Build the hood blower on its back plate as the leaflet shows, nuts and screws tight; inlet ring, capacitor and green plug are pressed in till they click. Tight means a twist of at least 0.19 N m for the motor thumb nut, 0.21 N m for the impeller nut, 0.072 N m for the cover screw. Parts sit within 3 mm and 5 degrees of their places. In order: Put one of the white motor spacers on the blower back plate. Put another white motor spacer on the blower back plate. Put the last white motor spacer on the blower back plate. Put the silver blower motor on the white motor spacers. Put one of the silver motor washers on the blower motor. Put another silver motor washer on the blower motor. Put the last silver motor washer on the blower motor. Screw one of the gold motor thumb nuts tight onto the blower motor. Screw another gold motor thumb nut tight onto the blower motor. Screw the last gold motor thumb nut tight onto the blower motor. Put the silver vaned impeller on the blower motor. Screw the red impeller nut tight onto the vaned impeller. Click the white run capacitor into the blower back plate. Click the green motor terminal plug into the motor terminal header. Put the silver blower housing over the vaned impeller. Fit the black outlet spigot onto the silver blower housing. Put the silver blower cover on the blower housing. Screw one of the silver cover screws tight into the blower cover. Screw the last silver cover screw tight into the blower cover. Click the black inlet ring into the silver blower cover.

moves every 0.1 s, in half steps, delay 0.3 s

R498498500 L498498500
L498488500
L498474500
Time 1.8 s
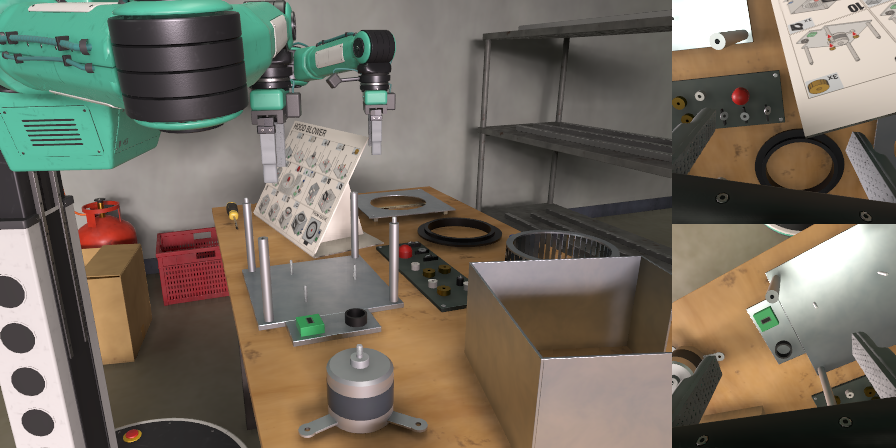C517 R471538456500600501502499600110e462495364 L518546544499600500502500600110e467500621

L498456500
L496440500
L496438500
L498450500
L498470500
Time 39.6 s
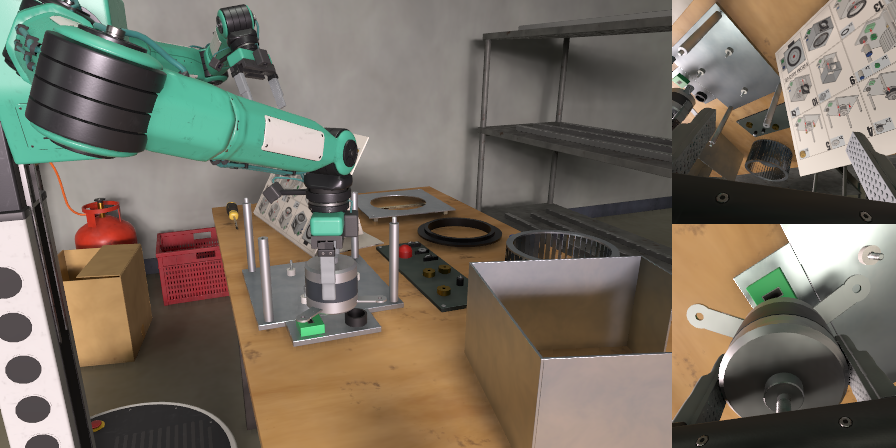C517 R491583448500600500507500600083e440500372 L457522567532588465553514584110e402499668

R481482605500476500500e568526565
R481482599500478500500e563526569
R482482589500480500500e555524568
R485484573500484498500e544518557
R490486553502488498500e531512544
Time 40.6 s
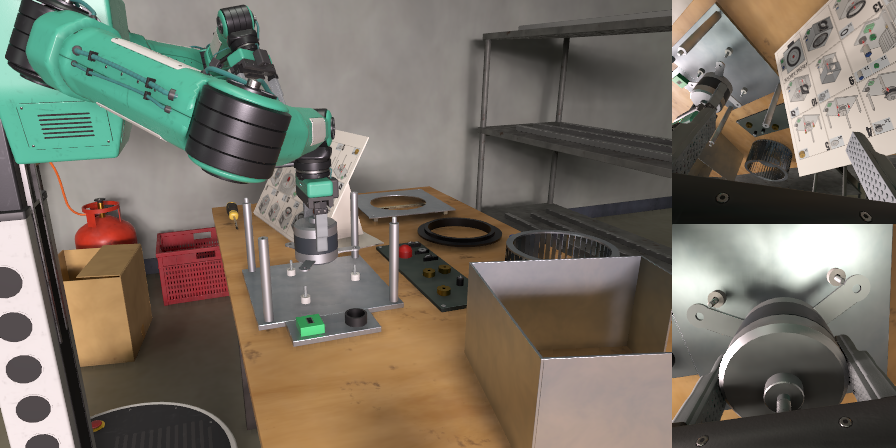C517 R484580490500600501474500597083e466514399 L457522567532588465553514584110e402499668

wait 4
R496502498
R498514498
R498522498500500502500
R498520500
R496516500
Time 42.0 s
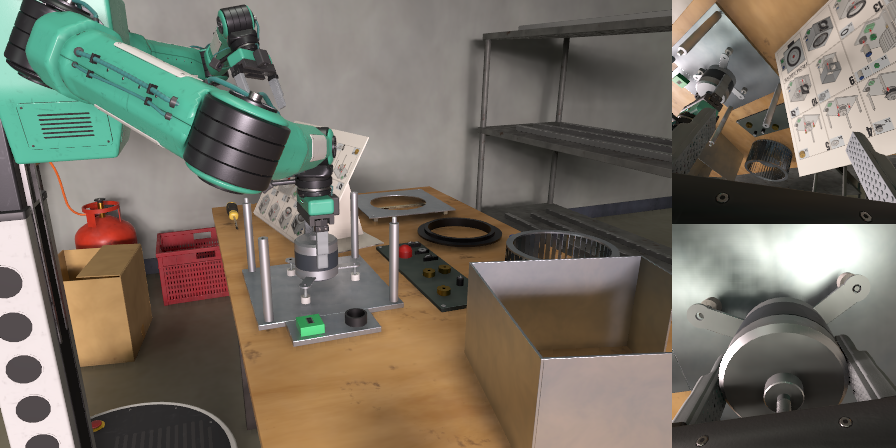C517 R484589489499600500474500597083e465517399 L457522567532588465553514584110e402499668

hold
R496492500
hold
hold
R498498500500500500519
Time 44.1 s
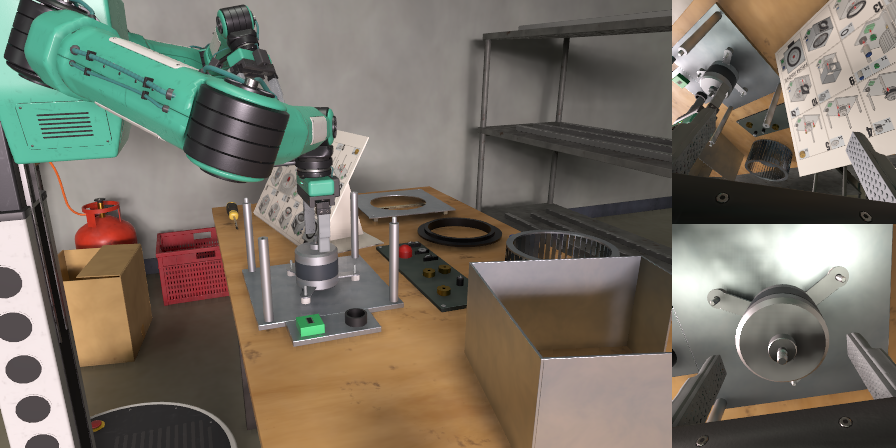C517 R486577490500600501473499596102e467512399 L456522567532588465553514584110e402499668

R597490547500494500500
R597492547500494498500
R593492545500494498500
R595490545500494498500
R595494545500494498500
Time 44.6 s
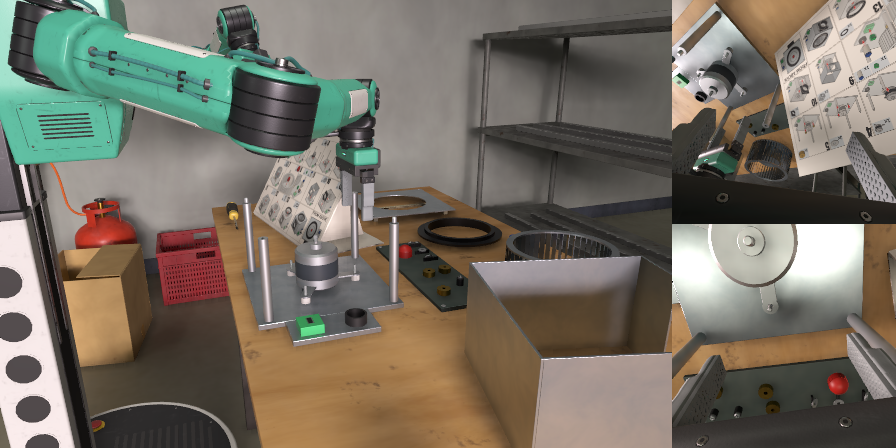C517 R508568501499600500469499595102e477509412 L457522567532588465553514584110e402499667

R597500547500492498500
R591512545500494496500
R572544533500496496500
R549574521
R523588510500498498500
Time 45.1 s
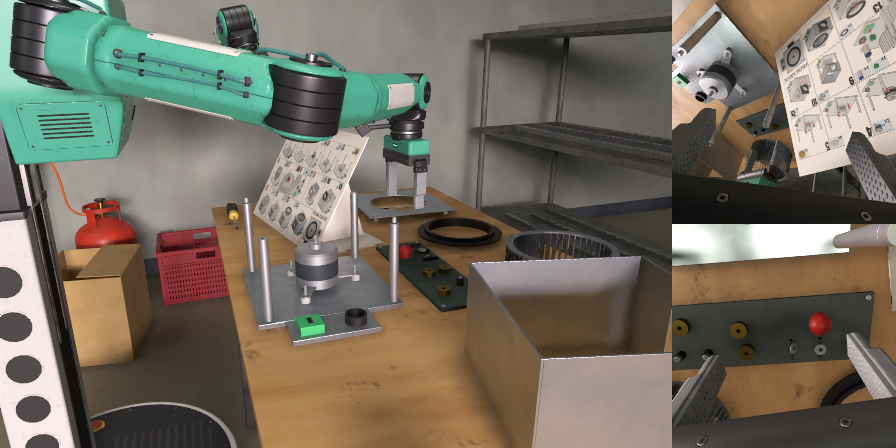C517 R533567513499600500463499593102e485507433 L456522567532588465553514584110e402499667

R508586501
R498568496
R498546498
R498522500
R498506498
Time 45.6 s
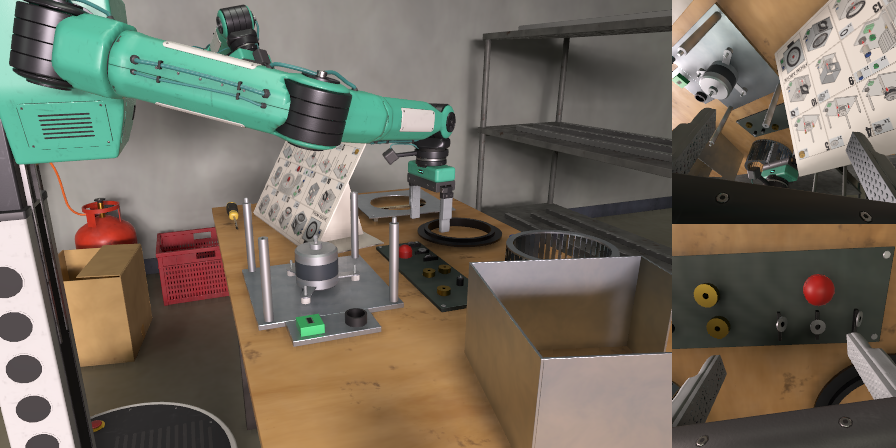C517 R545585519499600500461500592102e486514447 L456522568532588465553514584110e402499667

hold
hold
R498498500500516500460
R498498502500532500460
R496498502500538500460
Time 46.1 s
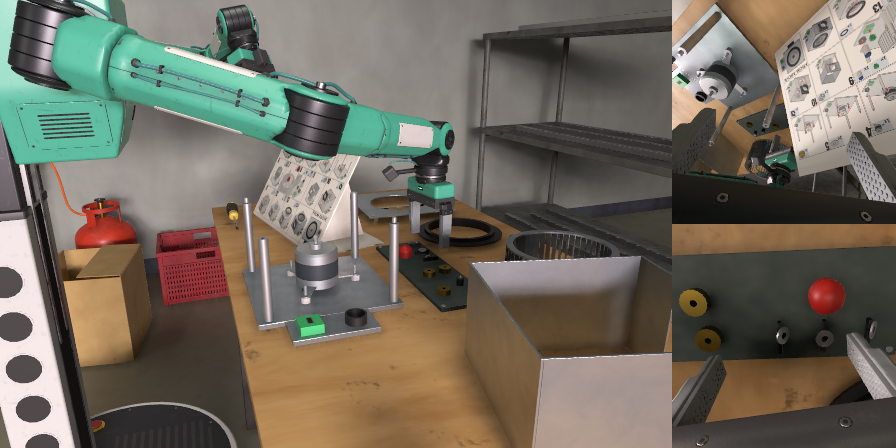C517 R545591519500600500461500592102e485517448 L456522568532588465553514584110e402499668

R496498500500538498460
R498498500500538498470
R498498500500538500500
R498500500500540500500
R498500500500538500500
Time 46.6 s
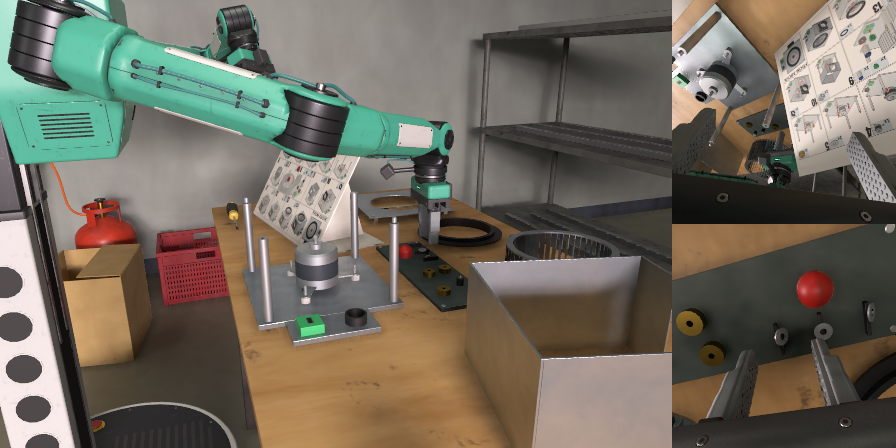C517 R545591519500600500485500599035e485518448 L456522568532588465553514584110e402499668

R496498500500538500500
R496498502500538500500
R498498500500538500500
R498498500500538500500
R498498500500538498500
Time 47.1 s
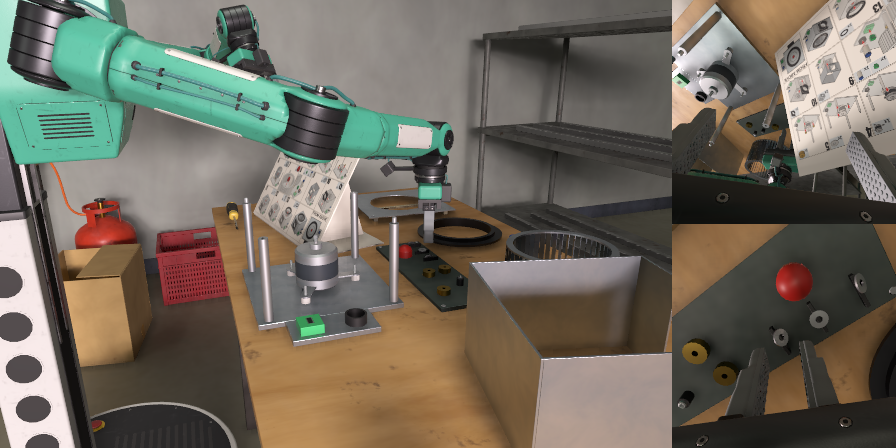C517 R545591519500600500521500598027e485518449 L456522568532588465553514584110e402499668

R498498502500538498500
R498496502500540500500
R498498502500538500500
R498498500500538500500
R496498500500538498500
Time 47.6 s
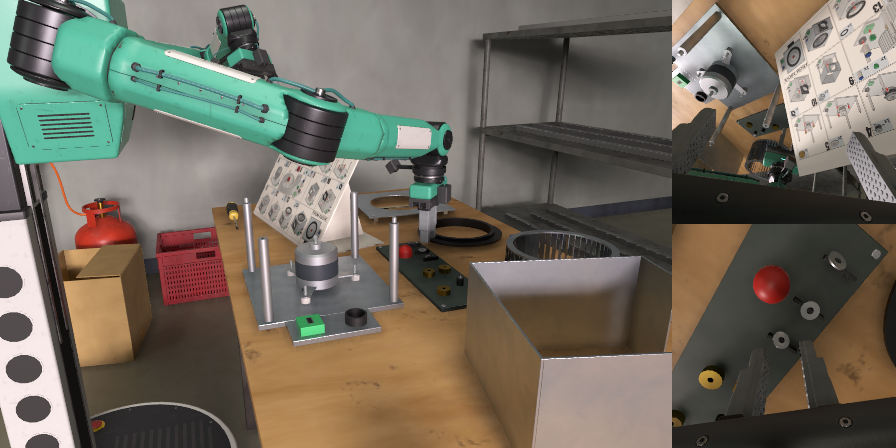C517 R544591520500600500553500585027e485519449 L456522568532588465553514584110e402499668

R496498500500538498500
R498498500500538500500
R498498502502538500500
R498498502502538500500
R496500500500538500500
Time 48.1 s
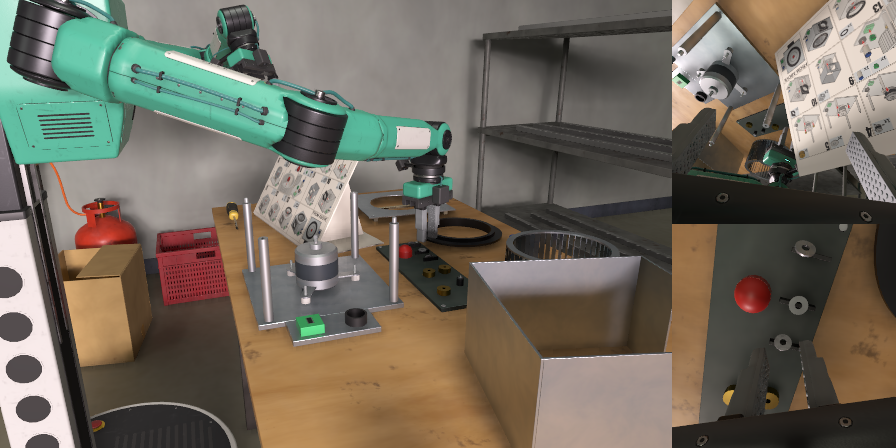C517 R544591520501600500580500561027e484520450 L456522568532588465553514584110e402499668

R496498500500536500500
R498498500500522500500
hold
hold
R498498498500500498500
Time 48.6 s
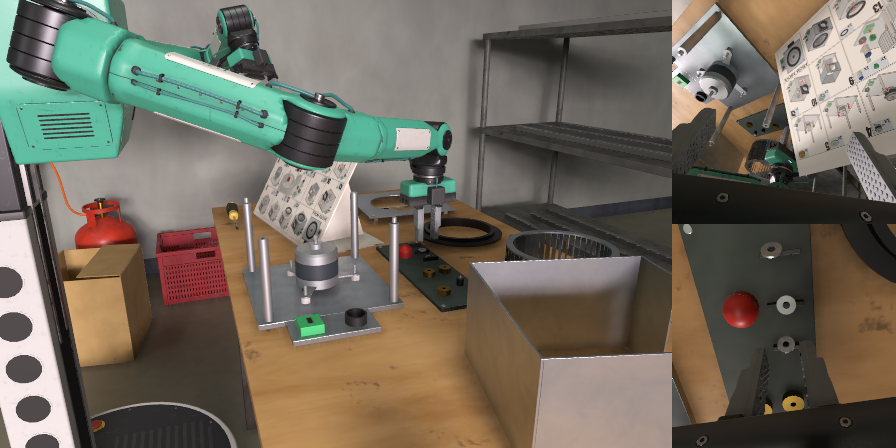C517 R544591521500600500596500530027e484521450 L456522568532588465553514584110e402499668

hold
hold
R498510500
R498526500
R496538500
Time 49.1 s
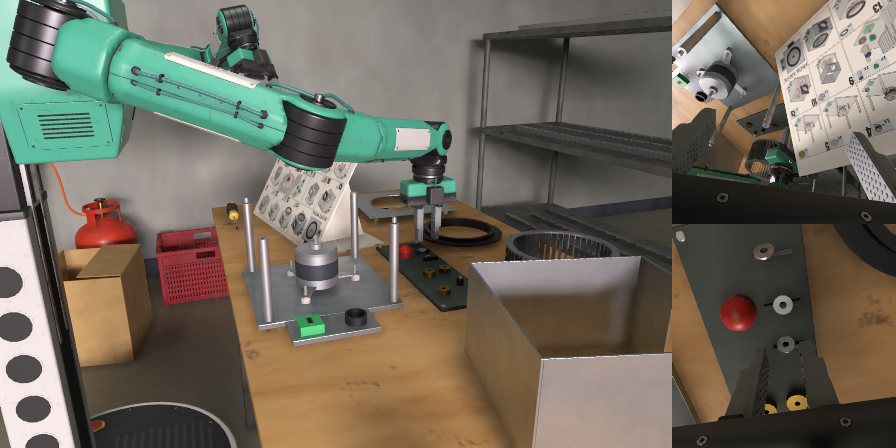C517 R544591521501600500597499526027e484521450 L456522568532588465553514584110e402499668

R498540498
R498536498500500502500
R498528498
hold
R498502498
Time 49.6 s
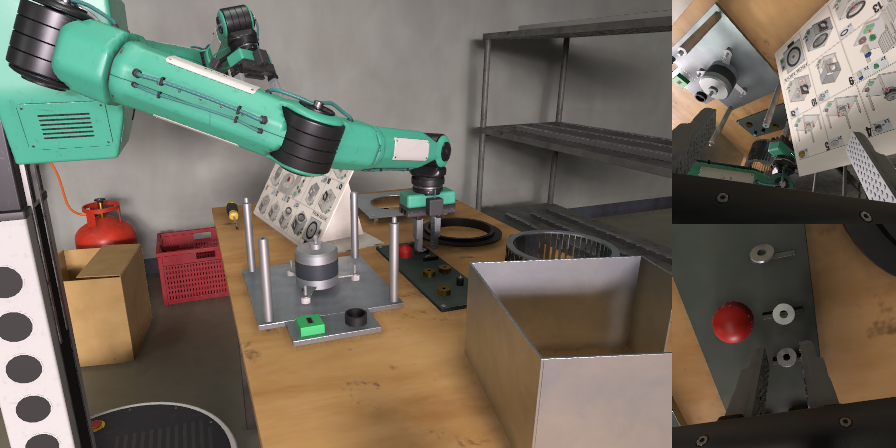C517 R544598521500600500597500526027e483524452 L456522568532588465553514584110e402499668

hold
hold
R498498498500500498497
R498498498500500498496
hold
R498498500500500500497
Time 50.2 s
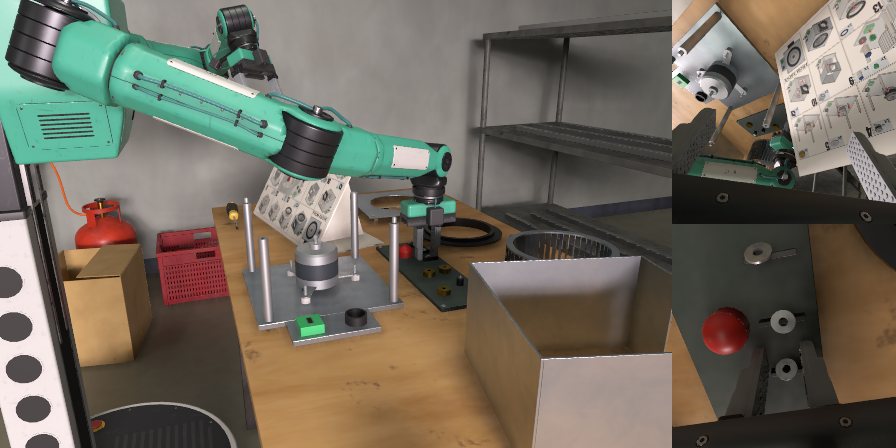C517 R544603521499600500597501526027e482526454 L456522568532588465553514584110e402499668

hold
R498496500500500500497
hold
hold
hold
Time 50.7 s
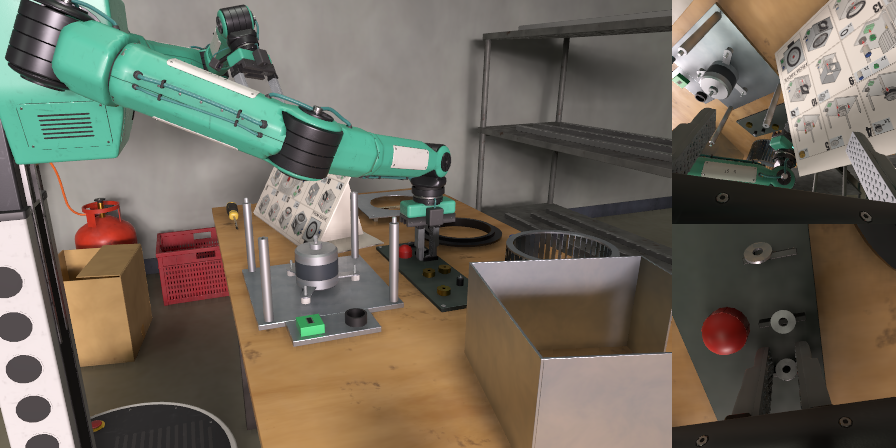C517 R544603521500600500597500526020e482526453 L456522568532588465553514584110e402499668

hold
R498484498
R496466498
R485448491504500502500e502490474
R469440480508498505500
R447450460516496505500
R426464447522496508500
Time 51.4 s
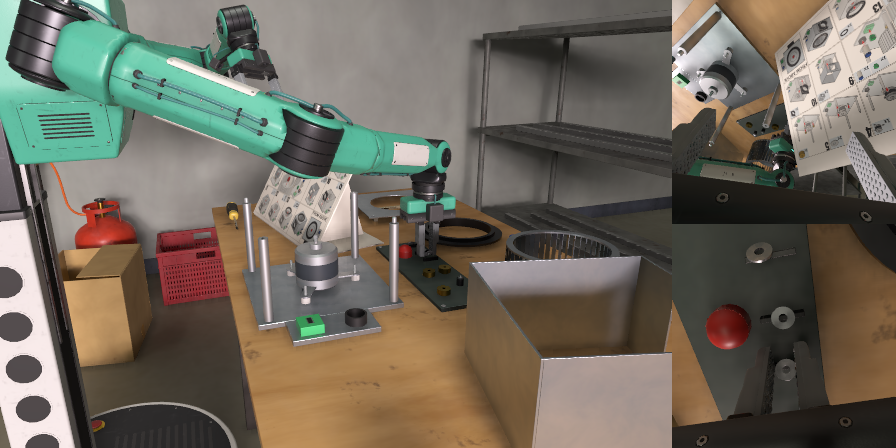C517 R544599521500600500597500526018e483524452 L456522568532588465553514584110e402499668

R414474438523494510500
R412474438525494510500
R412474440525494510500
R414472440525494512500
R414472440525494512500
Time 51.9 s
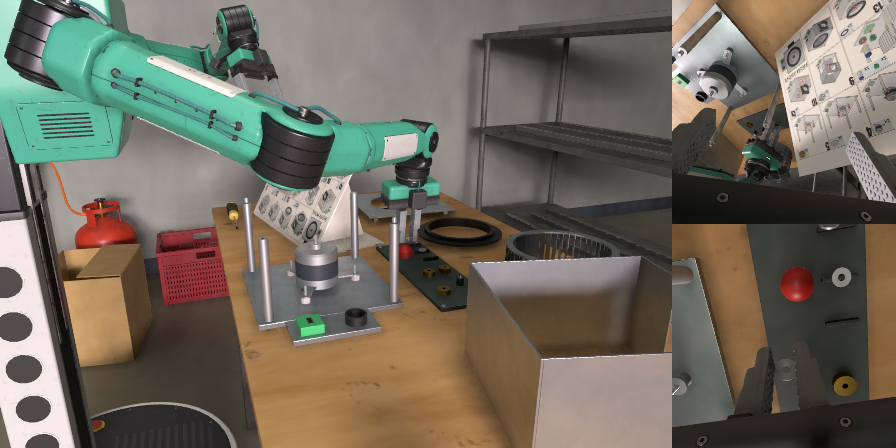C517 R530588511495599514596501529018e478524427 L456522567532588465553514584110e402499668

R412472440525494512500
R412472440525492510500
R414472440525492510500
R414472440525494510500
R412472440525494512500
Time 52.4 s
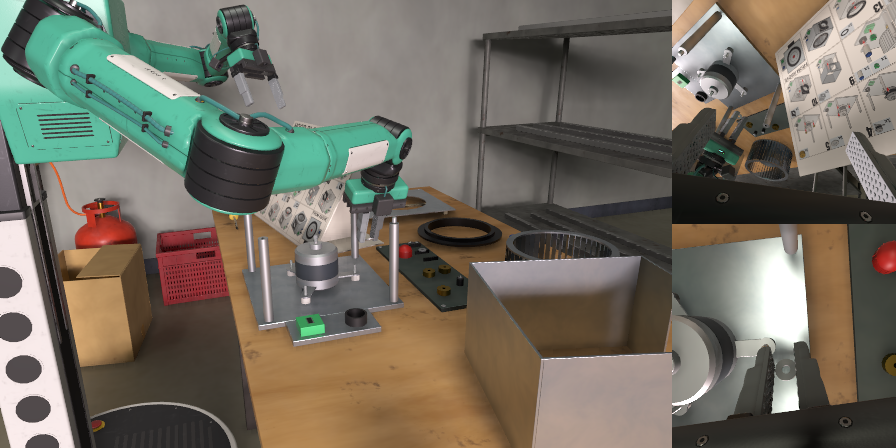C517 R507581495486593535594502535018e462523399 L456522567532588465553514584110e402499668

R414480440525494512500
R420494444523494510500
R445528460516496507500
R473558480508498503500
R492560495504498502500
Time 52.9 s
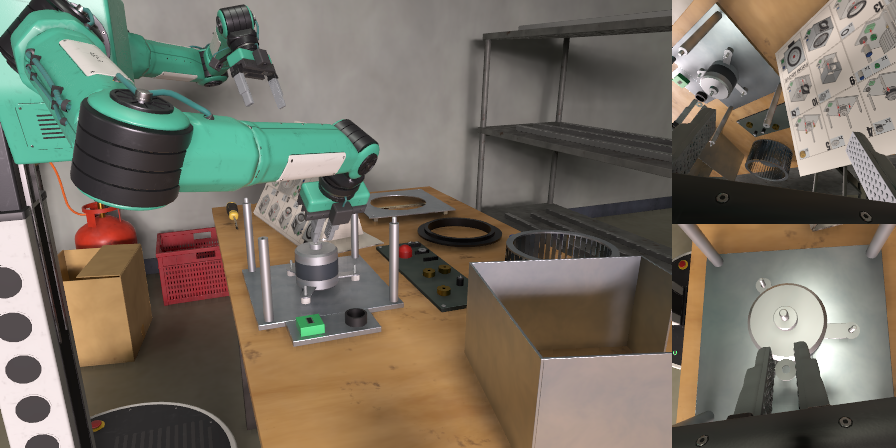C517 R485574479476581553591501540018e442513377 L456522567532588465553514584110e402499668

R498544500
R498522500
hold
hold
R498498502
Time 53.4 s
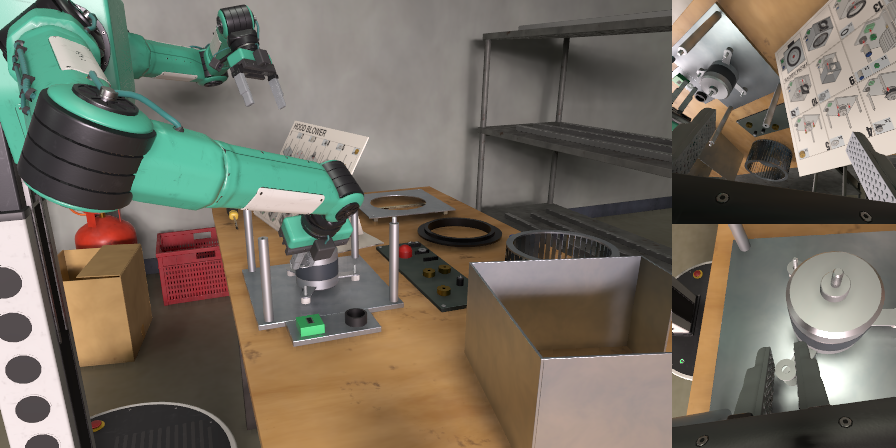C517 R478585473472575559591501543018e436513373 L457522567532588465553514584110e402499667

hold
hold
hold
hold
R498498502
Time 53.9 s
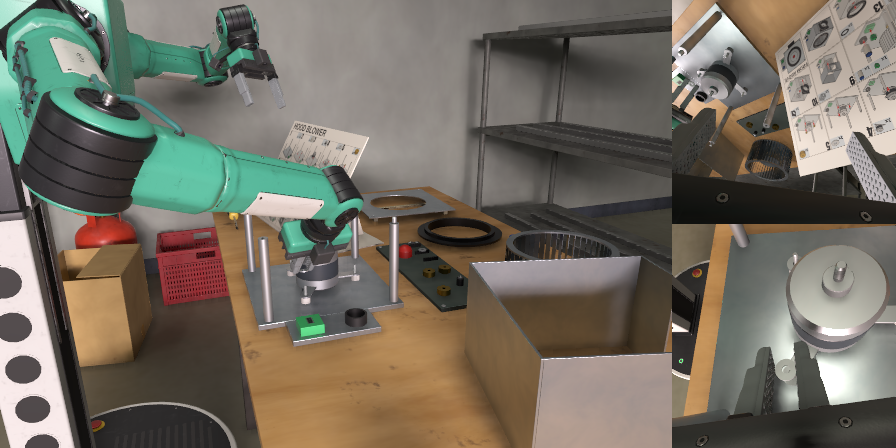C517 R478586473472576559591501542018e436514373 L456522567532588465553514584110e402499667

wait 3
R498512500
R500528500
R500534502
R498530502
R498524500
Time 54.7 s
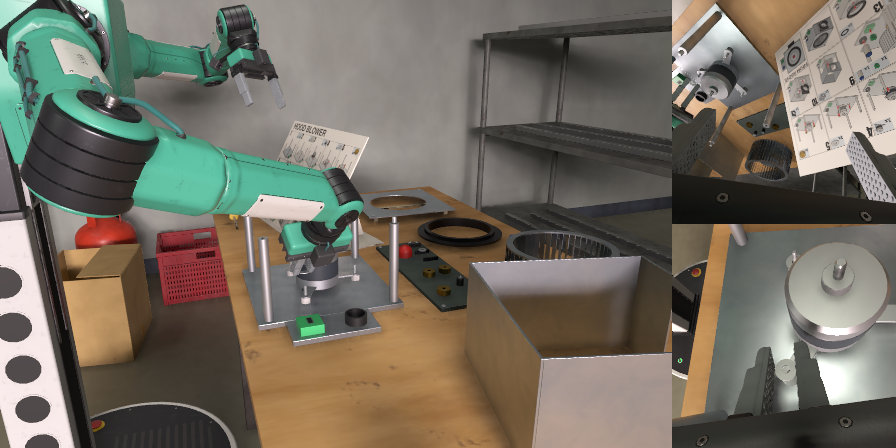C517 R478588473472576559590501543018e436514374 L456522567532588465553514584110e402499667

R498520500
R498516500
R498514502
R498508500
hold
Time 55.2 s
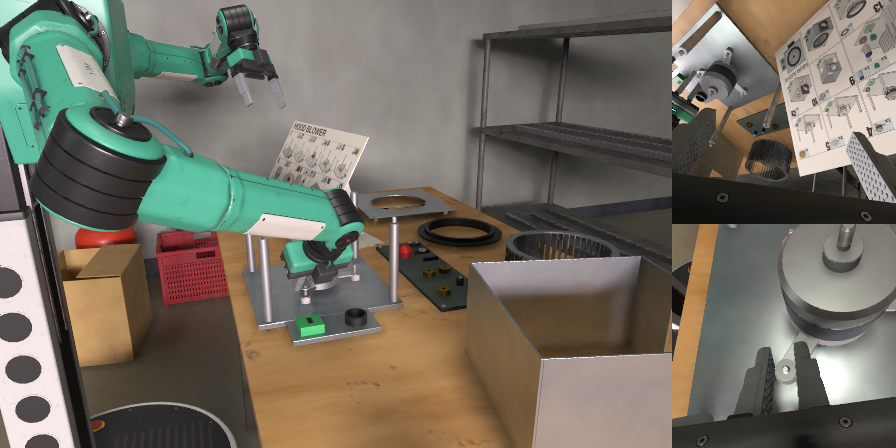C517 R478595473472576559590501543018e437518375 L456522567532588465553514584110e402499667

hold
R498500500500500500508
hold
hold
hold
hold
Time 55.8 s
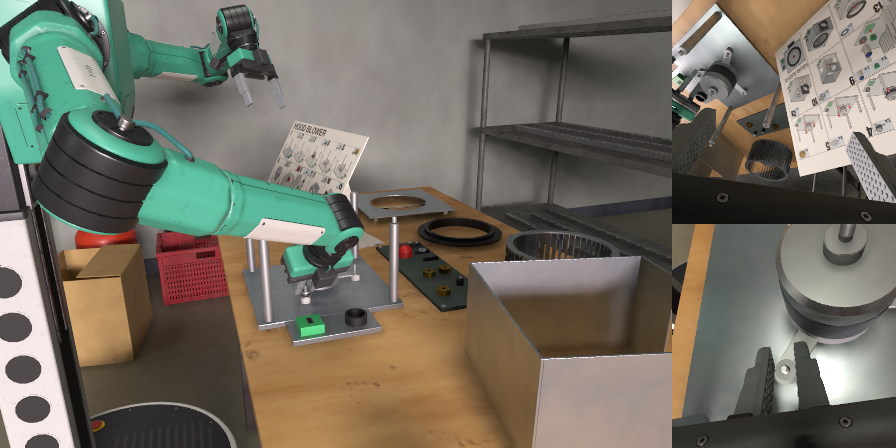C517 R478597473472575559591500542023e437519376 L456522567532588465553514584110e402499667

hold
R498486500
R498468502
R498442502
R498422502
R504408506498496496500
R513408515496490494500e518478503
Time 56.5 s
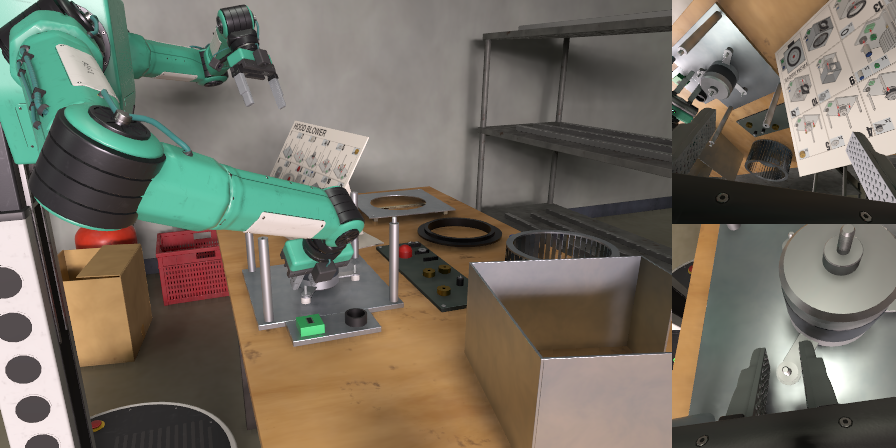C517 R478593473472575559591501542026e437518375 L457522567532588465553514584110e402499667

R530432528495482492500e540504525
R541464539493474487500e559528546
R549492548493468485500e568540559
R551506546493468483500
R549512546493468483500
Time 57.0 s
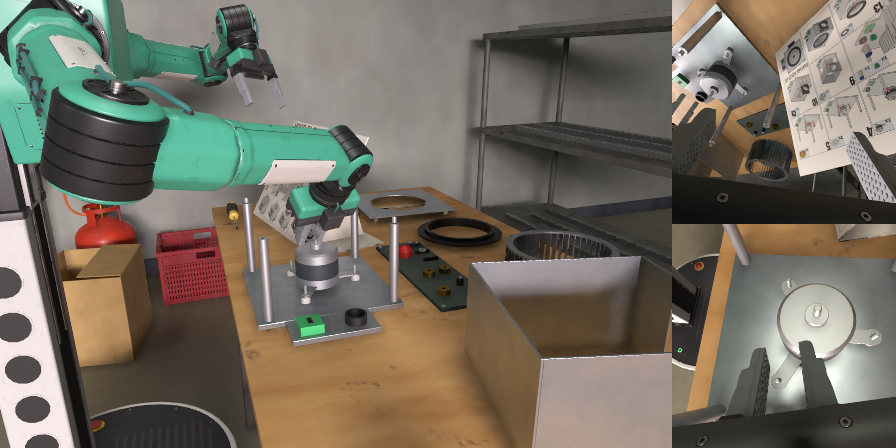C517 R483573477471579554586497551026e440512375 L456522567532588465553514584110e402499667

R549514544491468483500
R551514546491468481500
R551514546491470481500
R551514546493470483500
R551512544493470483500
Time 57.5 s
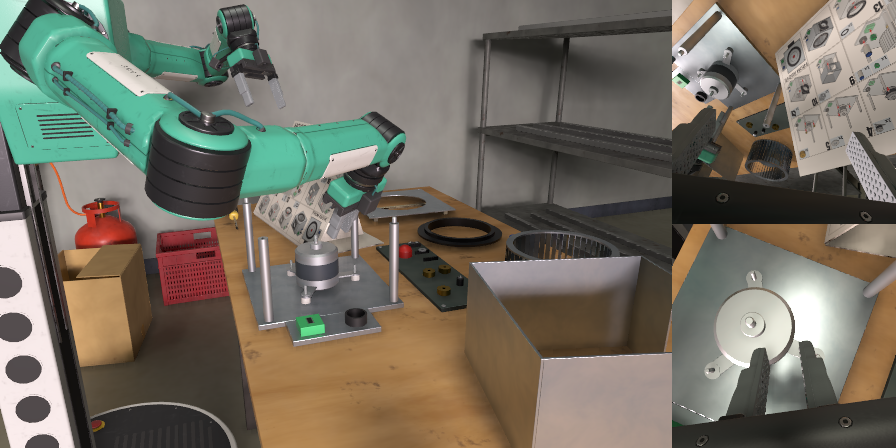C517 R497575489469586539566490574026e456521391 L456522567532588465553514584110e402499667

R551512544491468483500
R551512544491468481500
R553512546493468481500
R553512546493470483500
R553512544491470483500
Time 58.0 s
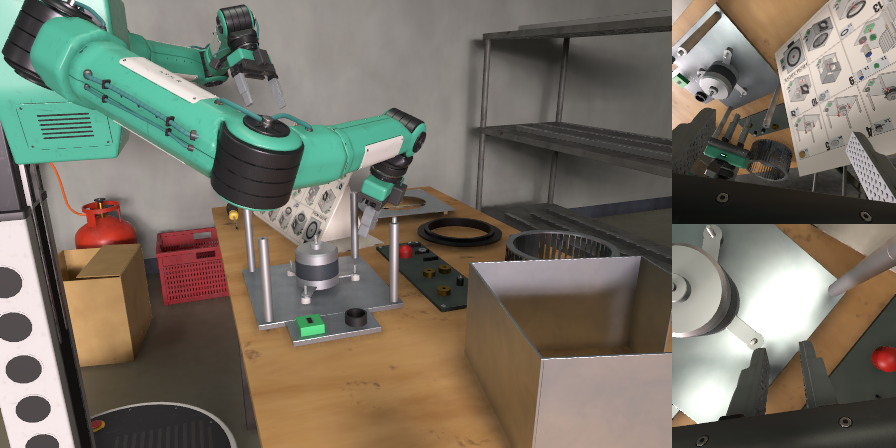C517 R511579501473593525541488591026e469525410 L456522567532588465553514584110e402499667

R553512544491470481500
R553512544493468481500
R553512544493468483500
R553512544493470483500
R553512546491470481500
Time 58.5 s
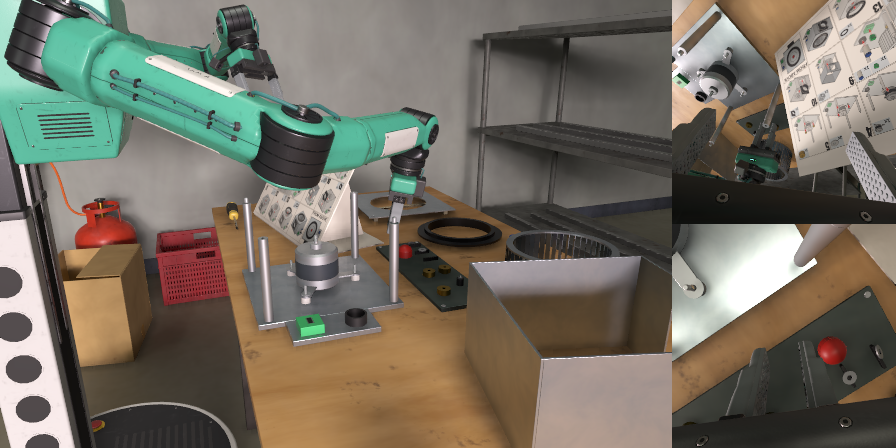C517 R525583514483598512512490599026e479523430 L456522568532588465553514584110e402499667

R553512546493470481500
R551510542493470483500
R536516527495480488500
R519520515499488492500
R506514504500496496500
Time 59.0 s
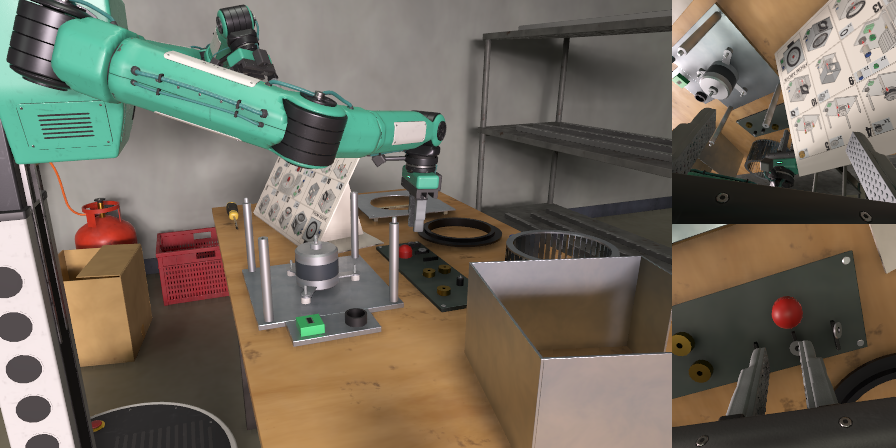C517 R540587526495600502482497598026e484520450 L456522568532588465553514584110e402499667

hold
hold
hold
hold
hold
R498498496
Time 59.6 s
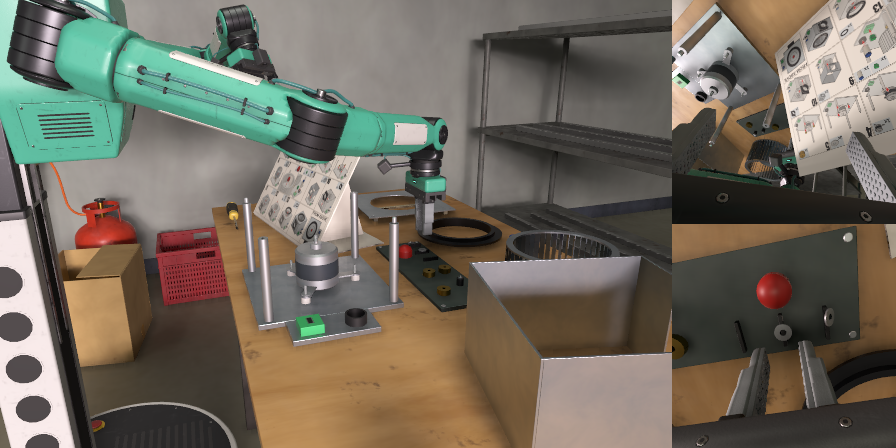C517 R544590529500600500475500597026e485520458 L456522568532588465553514584110e402499668

hold
R496498496
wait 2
R498512500
R498526500
R496540500500498500500
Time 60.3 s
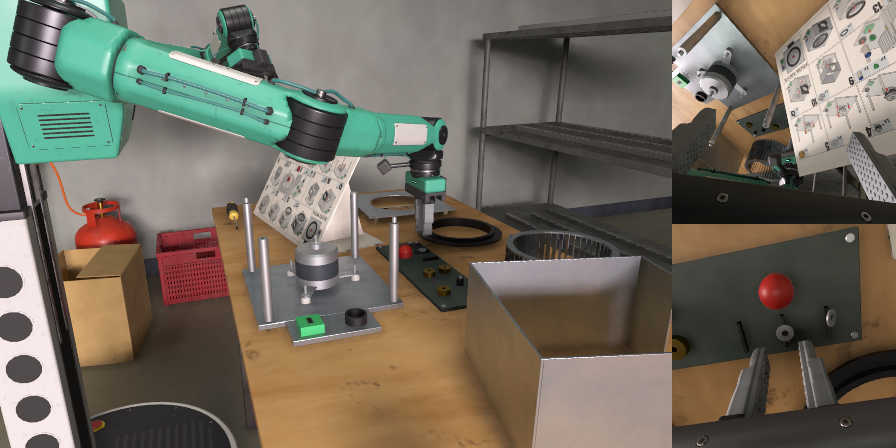C517 R544590529500600500475500597026e485520457 L456522568532588465553514584110e402499668

R496542498
R496538498
R498526498
R496514500
hold
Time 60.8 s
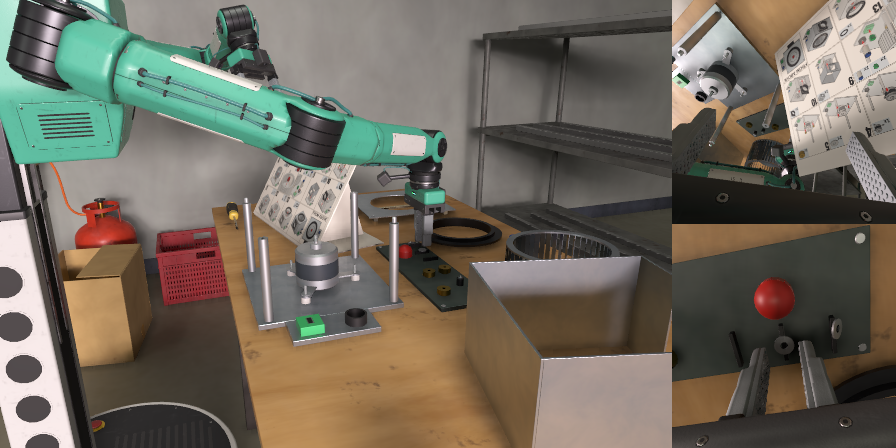C517 R543598529500600500474500597026e483523459 L456522568532588465553514584110e402499668

hold
hold
R498496498500500500497
hold
R498498498
R498498498500500500497
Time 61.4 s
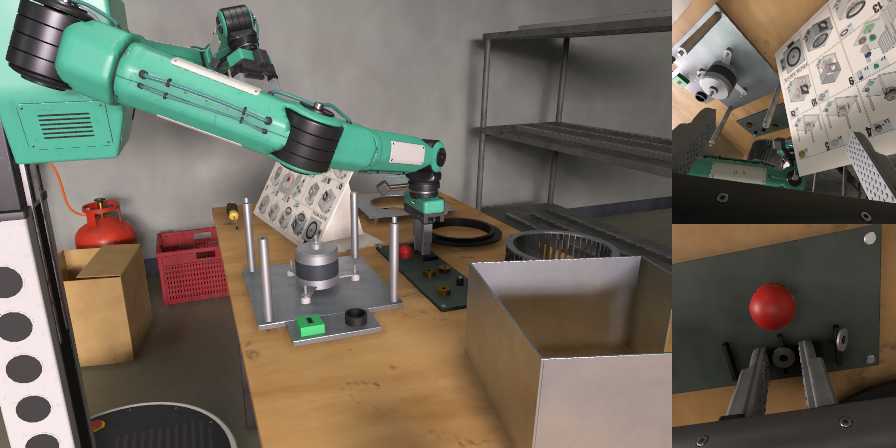C517 R543602529500600500474500597026e483525460 L456522568532588465553514584110e402499668

hold
R498498498500500500497
hold
hold
hold
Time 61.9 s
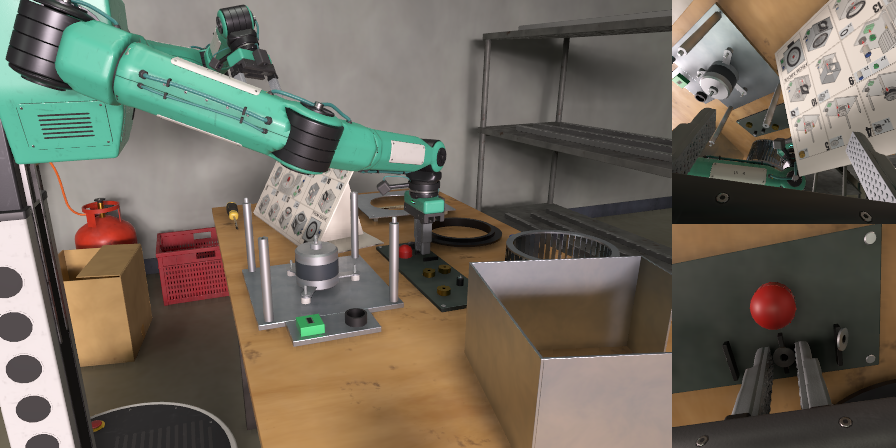C517 R543602529500600500474500597020e483525460 L456522568532588465553514584110e402499668

hold
R498482500
R498466496
R497448482502506500500
R493440461502512500500
R489448431500520500500
R483464407500526500500
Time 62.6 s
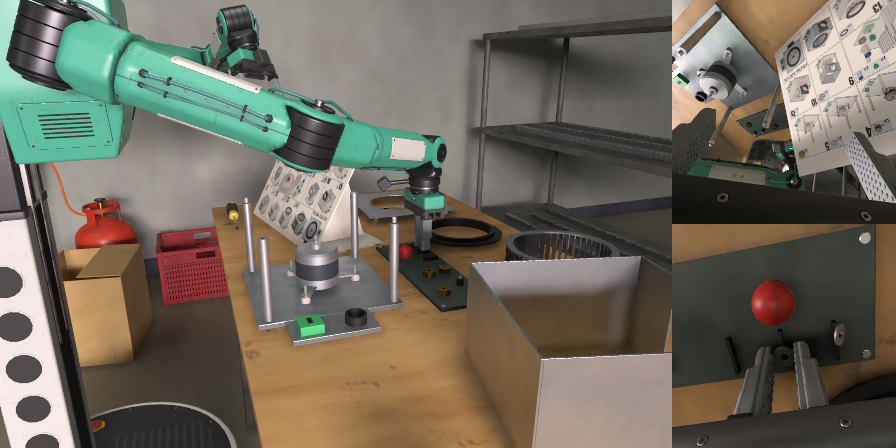C517 R543598529500600499474500597018e483523459 L456522568532588465553514584110e402499668

R471472398500532500500
R455472405500536500500
R435470421500536500500
R420470436500536502500
R405472457500536502500
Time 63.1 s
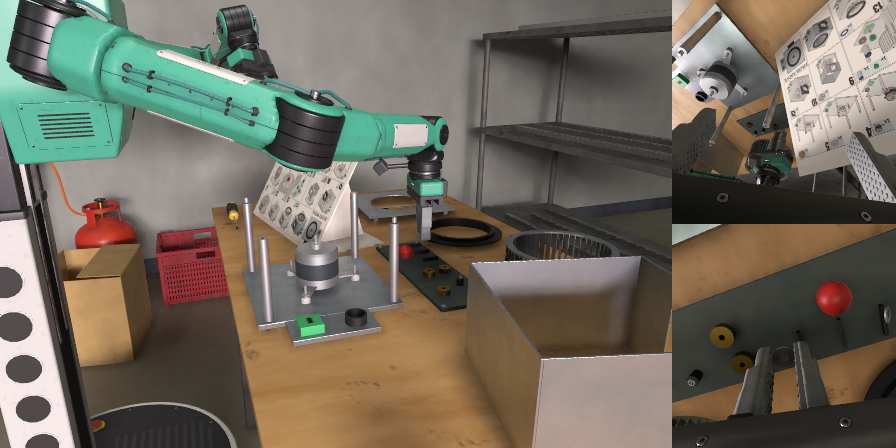C517 R540587510501600500493500600018e482519437 L456522568532588465553514584110e402499668

R396474475500532502500
R392476490500530500500e471508454
R392478500500528500500
R391482510500524502500
R390482518500522502500
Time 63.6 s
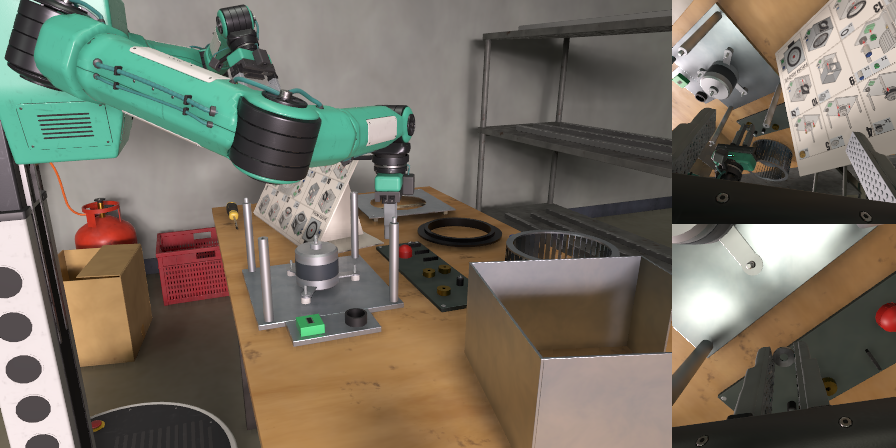C517 R519580495501600500525500597018e474518413 L456522567532588465553514584110e402499668

R392482524500522502500
R394486529500520502500
R394496529500518502500
R400508527500518500500
R433538517500512500500
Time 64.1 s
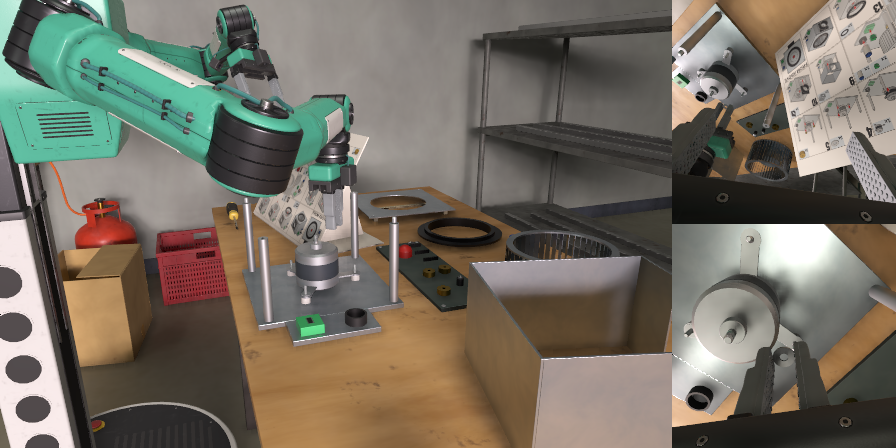C517 R491574498501600500546499589018e469520407 L456522567532588465553514584110e402499668

R467564508
R490564503500502502500
R496546500
R498522500
hold
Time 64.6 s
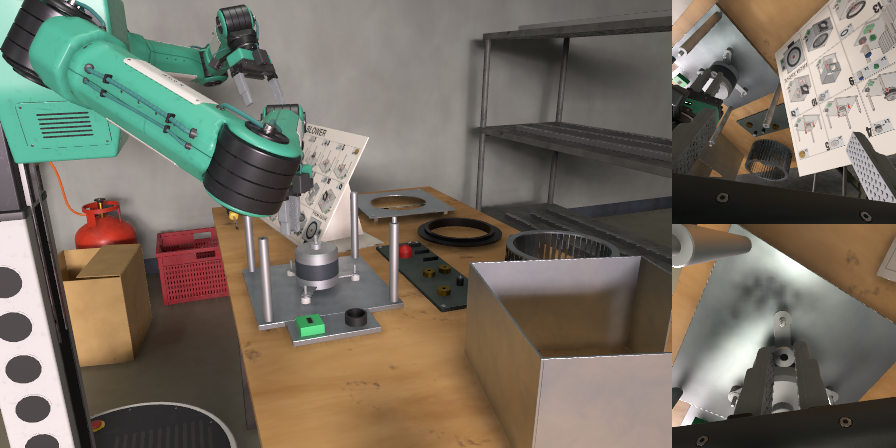C517 R471581503501600500557500582018e468528410 L456522568532588465553514584110e402499667

hold
hold
R500512498
R500528498
R498532498
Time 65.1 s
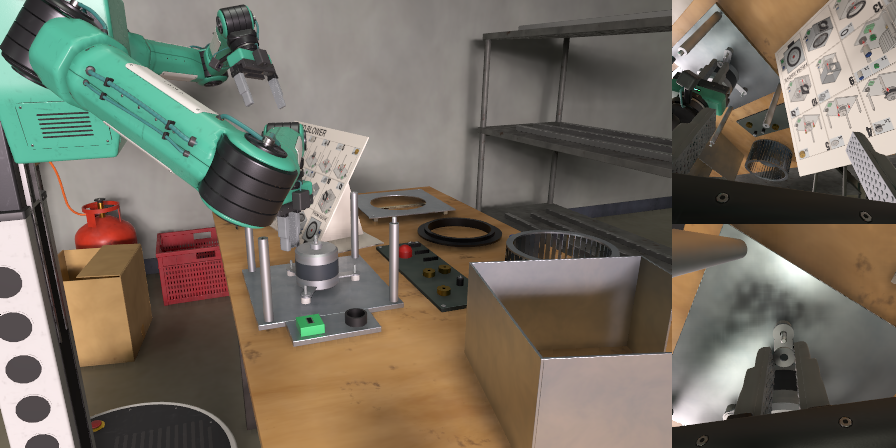C517 R471587503500600500557500582018e466530410 L456522567532588465553514584110e402499667

R496528500
R498522500
R498518500
R498516500
R498516500
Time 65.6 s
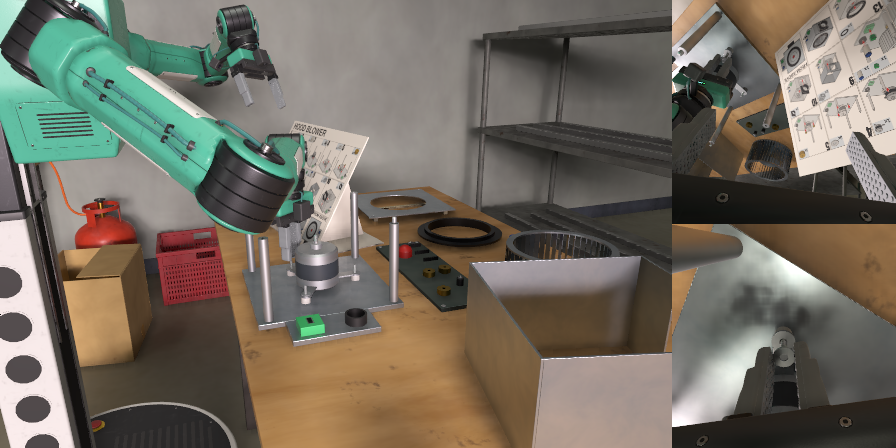C517 R471593503500600500557500582018e465532410 L456522567532588465553514584110e402499668

hold
hold
hold
R498498500500500500508
hold
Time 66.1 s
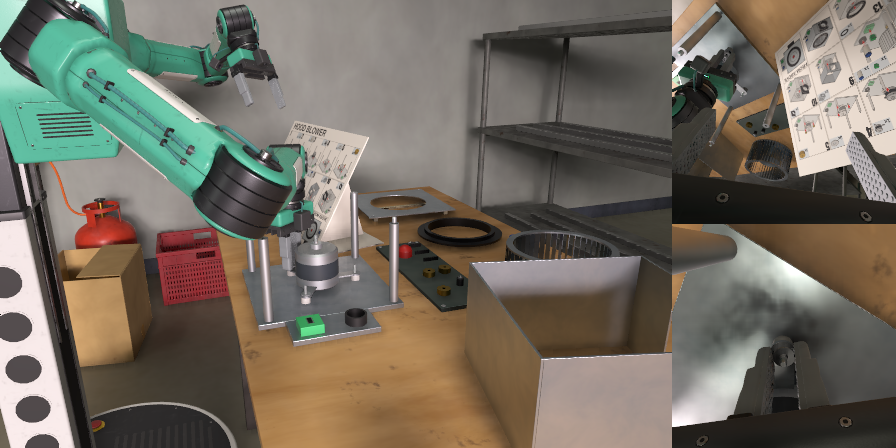C517 R471598503500600500557500582018e464534411 L456522567532588465553514584110e402499668

hold
hold
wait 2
R498482500
R498462500
R498436500
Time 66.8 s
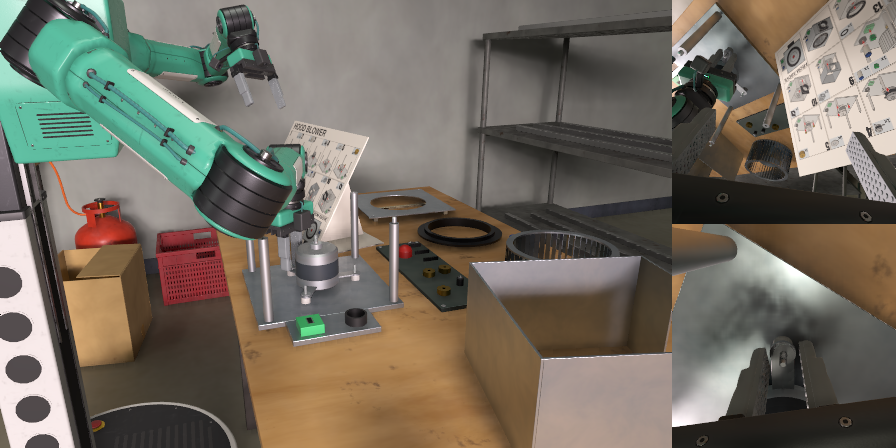C517 R471598503500600500557500582026e464534411 L456522567532588465553514584110e402499668

R502418498
R516406495500502500500
R537410493500506500500
R567440489500512500500
R593476485500516500500
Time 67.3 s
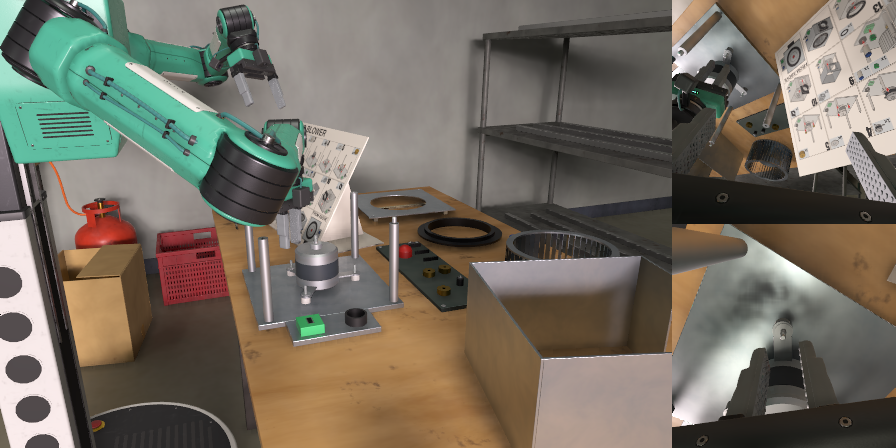C517 R471583503500600500557500582026e467530410 L456522567532588465553514584110e402499668

R606500481500516500500
R607510484500516500500
R609514492500520498500
R610516500500522498500
R607518512500522498500
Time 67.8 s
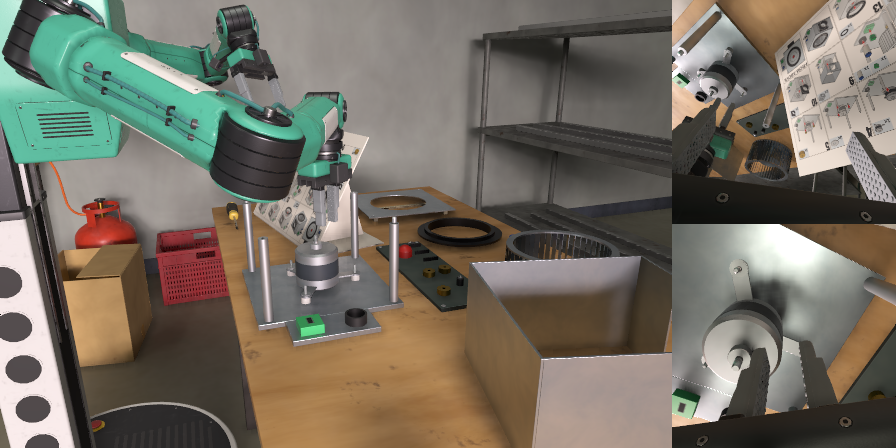C517 R493574500499600500566500575026e470522409 L456522567532588465553514584110e402499668

R605520523500524498500
R595522541500526498500
R588522558500528498500
R573522577498528498500
R556524592498528496500
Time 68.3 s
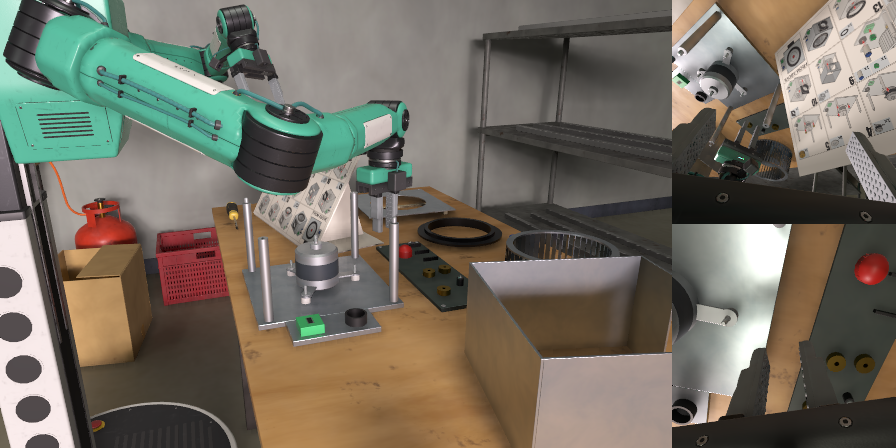C517 R522579503499600500580501559026e475522419 L456522567532588465553514584110e402499668

R535522605500526496500
R518520608500524496500
R509516603500522498500
R504516590500518498500
R500520562500512498500
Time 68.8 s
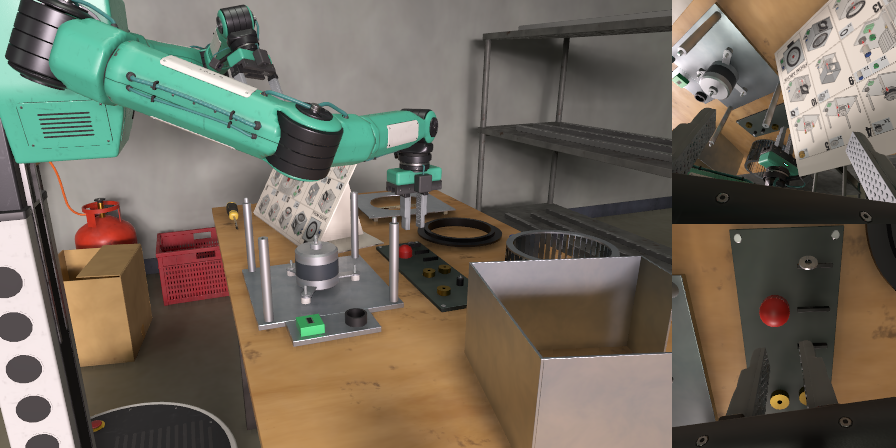C517 R537585525499600500593501538026e482524446 L456522568532588465553514584110e402499668

R498522532500506498500
R497514510
R498504502500502498500
hold
hold
